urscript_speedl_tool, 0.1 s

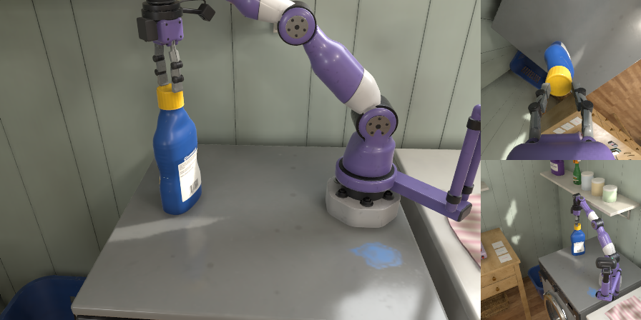R -139 250 726, -1 100 0, 66 1 -75, 38. Camera 529, -1 50 86, 100 3 0

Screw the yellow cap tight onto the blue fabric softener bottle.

speedl(in_tool([0.000, 0.000, 0.000, 0.00, 0.00, 0.00]), a=5)
rq_move(131)
